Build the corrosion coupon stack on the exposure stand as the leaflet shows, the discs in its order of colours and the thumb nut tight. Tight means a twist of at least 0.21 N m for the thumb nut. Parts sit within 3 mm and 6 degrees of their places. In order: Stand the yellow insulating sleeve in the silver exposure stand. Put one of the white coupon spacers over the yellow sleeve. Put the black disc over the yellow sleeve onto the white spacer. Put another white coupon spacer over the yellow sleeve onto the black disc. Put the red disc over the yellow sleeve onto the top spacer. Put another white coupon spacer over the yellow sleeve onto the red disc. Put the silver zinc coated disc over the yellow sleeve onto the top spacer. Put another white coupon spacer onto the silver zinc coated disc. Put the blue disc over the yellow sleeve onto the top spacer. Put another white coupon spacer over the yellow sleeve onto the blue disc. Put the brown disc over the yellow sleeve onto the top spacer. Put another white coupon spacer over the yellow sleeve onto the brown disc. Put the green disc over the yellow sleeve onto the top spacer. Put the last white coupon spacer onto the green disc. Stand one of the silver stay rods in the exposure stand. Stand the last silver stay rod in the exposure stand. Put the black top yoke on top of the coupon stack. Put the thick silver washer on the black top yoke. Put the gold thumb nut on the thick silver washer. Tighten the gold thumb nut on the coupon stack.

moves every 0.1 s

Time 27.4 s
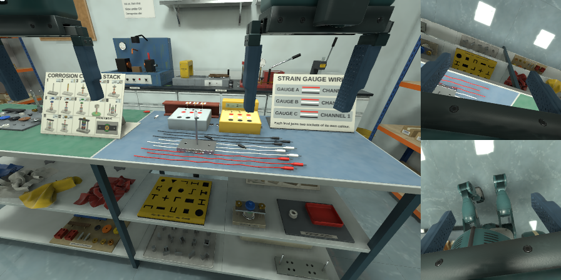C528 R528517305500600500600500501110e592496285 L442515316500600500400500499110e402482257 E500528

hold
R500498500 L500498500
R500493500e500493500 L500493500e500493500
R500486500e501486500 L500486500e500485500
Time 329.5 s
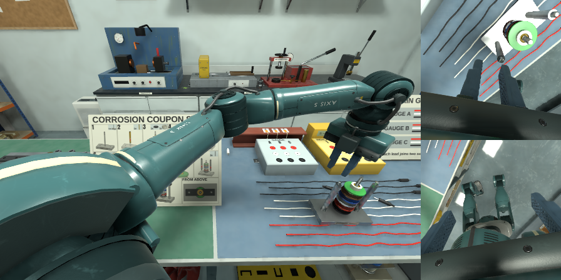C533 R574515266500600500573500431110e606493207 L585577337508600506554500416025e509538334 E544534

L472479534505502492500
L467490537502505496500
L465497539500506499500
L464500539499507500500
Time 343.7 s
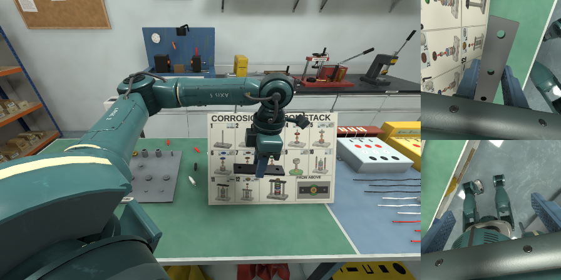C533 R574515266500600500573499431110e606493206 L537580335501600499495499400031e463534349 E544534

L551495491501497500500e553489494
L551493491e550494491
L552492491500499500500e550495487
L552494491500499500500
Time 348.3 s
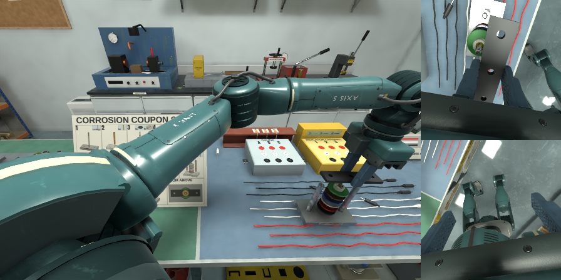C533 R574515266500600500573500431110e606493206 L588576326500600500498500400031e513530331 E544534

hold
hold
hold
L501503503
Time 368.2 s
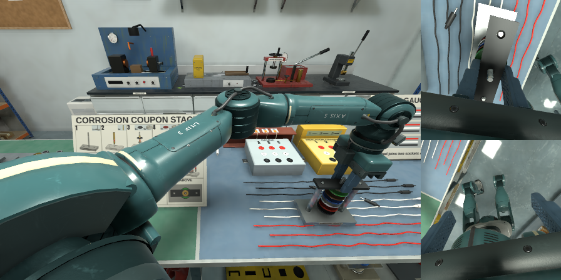C533 R574515266500600500573500431110e606493206 L590589331502600500498500400031e514536331 E544534

L498500501
hold
hold
L500500500500500500500
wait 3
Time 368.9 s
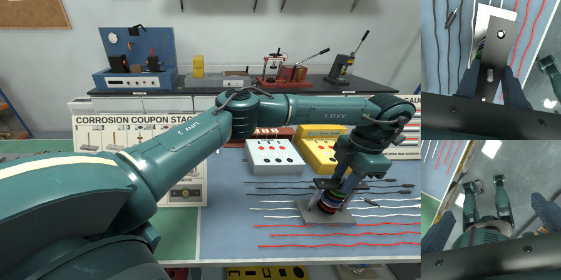C533 R574515266500600500573500431110e606493206 L590589331502600500498500400031e514536331 E544534

L499500500500500500514
L499500500500500500513
hold
hold
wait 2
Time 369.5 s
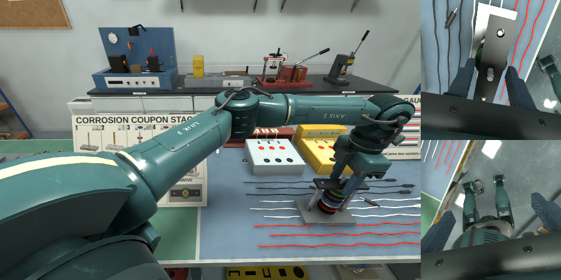C533 R574515266500600500573500431110e606493206 L590589331502600500498500400044e514536331 E544534

L499491501500500501500
L498480501
L497468501500501500500
L493459501500502499500
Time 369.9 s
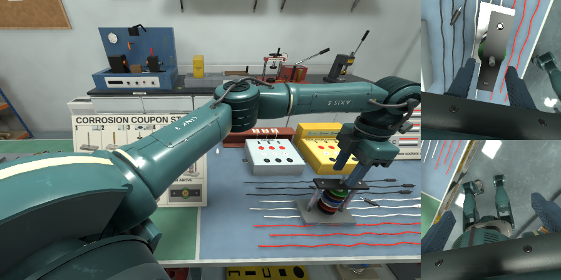C533 R574515266500600500573500431110e606493206 L589578331501600500497500400044e513532331 E544534

L482457502499504497500
L470461503499506496494
L459471506499505495500
L452481507499502494500
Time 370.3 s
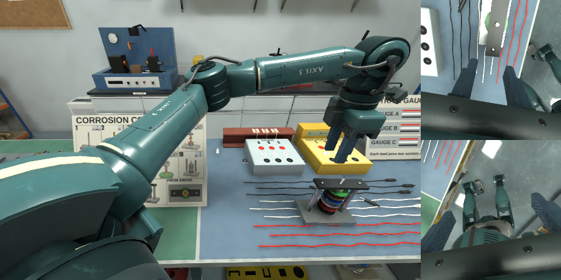C533 R574515266500600500573500431110e606493206 L574563333509600499490500400038e499525339 E544534

L449491508499498494500
L448496508499495494500
L447499509499495494500
L447499509499495494500
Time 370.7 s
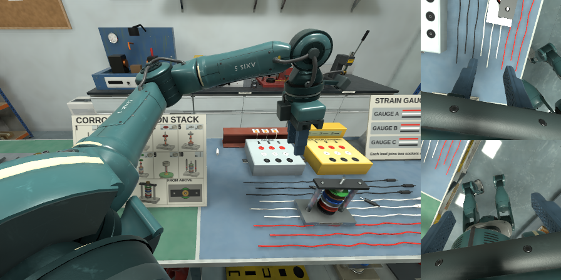C533 R574515266500600500573500431110e606493206 L551561337519598500496500400038e472527348 E544534

L447499509499495494500
L447499509500495494500
L447499509500495494500
L447499509499495494500
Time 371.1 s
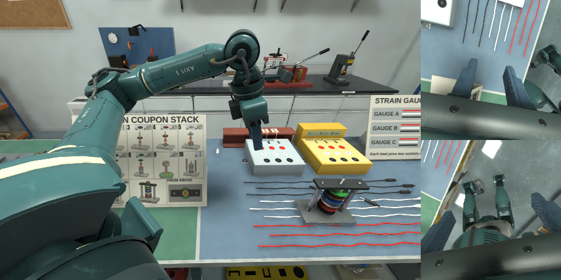C533 R574515266500600500573500431110e606493206 L527560341529596502504501400038e444532347 E544534

L447499509499495494500
L447499509500495494500
L447498509500494495500
L447497509500494495500
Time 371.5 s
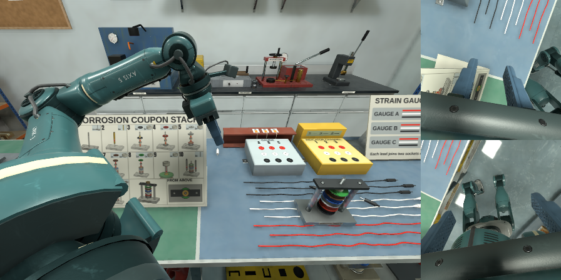C533 R574515266500600500573500431110e606493206 L504559344538592505512500401038e417537334 E544534

L447497509500494497500
L446497509500493500500
Re500500500 L446496509500491502500e473512467
L445495509499490504500
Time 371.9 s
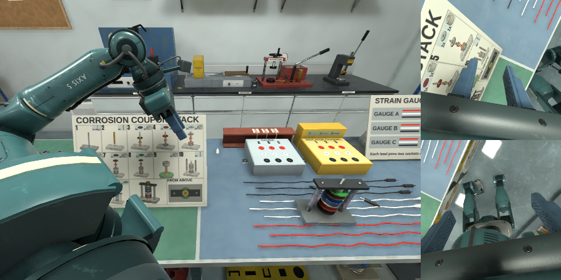C533 R574515266500600500573500431110e606493206 L480557348538592510524500403038e400542317 E544534

L444494509498489507500
L444494508497488509500
L444494508496487511500e490497483
Re500500500 L443493508495487512500e490488482
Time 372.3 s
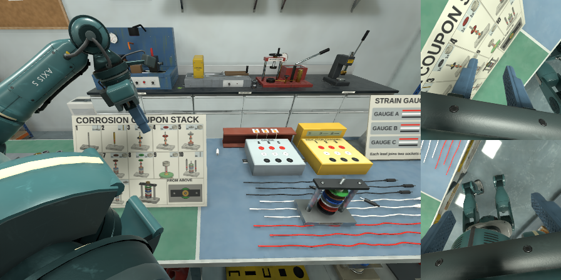C533 R574515266500600500573500431110e606493206 L454555351524597510542500409038e394544307 E544534

Re500500499 L444492507495488512500e491480480
L447492506495489511500e493475481
L457492505495493509500e495476484
L468493505496497508500e498477489
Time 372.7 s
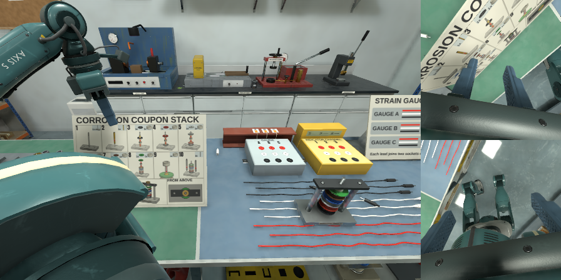C533 R574515266500600500573500431110e606493206 L433551354509600505553500415038e391534298 E544534

L476495504497500506500e500479492
L479497503497500505500e500480491
L471498504497500504500e500479488
L464499505498501504500e501476485
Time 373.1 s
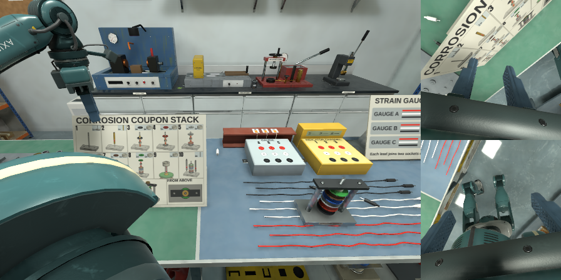C533 R574515266500600500573500431110e606493206 L421550355501600500553499415038e391525294 E544534

L468501505499501503500e501480485
L477501504e502484490
L488501502e501491494
hold
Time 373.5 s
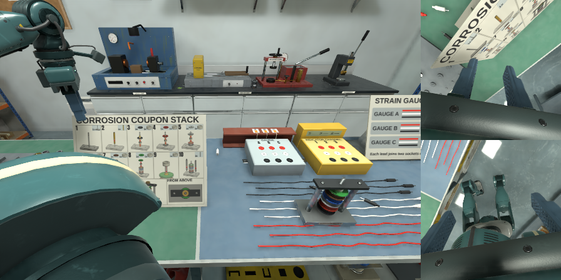C533 R574515266500600500573500431110e606493206 L413551357499600500552500415038e391518289 E544534

hold
L500500500
hold
B497503500
B492507500
B487512500
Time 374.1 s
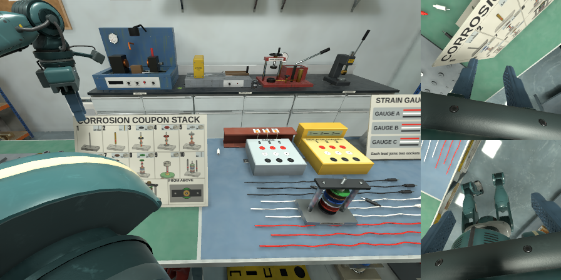C533 R574515266500600500573500431110e606493206 L412550357499600500553500415038e391518289 E544534

B482518500
B478523501
B474526501
B470529501
